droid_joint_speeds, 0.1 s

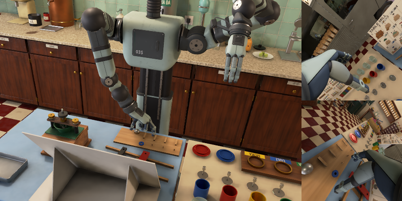R joints 116 -10 21 112 -21 6 -73, 350 53 83, -1 0 -100, 0 100 0, 81, tips 13 -10 103, 20 89 104, 5 89 105, -8 34 55. L joints 170 61 47 110 79 -17 -47, 438 344 445, 0 0 -100, -100 0 0, 81, tips 13 10 103, 18 -89 104, 3 -89 105, -11 -90 102. Torso joints 814. Base. Camera 1241 282 776, -84 -19 -51, -25 97 6

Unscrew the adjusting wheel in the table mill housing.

[0.15, 0.09, 0.05, 0.20, 0.04, 0.20, 0.17, 0.00, 0.000, 0.040, 0.005, 0.000, -0.020, 0.005, -0.001, -0.032, 0.002, 0.000, 0.000, 0.000, 0.00, 0.00, 0.00, 0.01, 0.00, 0.00, 0.01, 0.00, 0.000, 0.000, 0.000, 0.000, 0.000, 0.000, 0.000, 0.000, 0.000, 0.000, 0.000, 0.000, 0.001, 0.000, 0.000, 0.00]
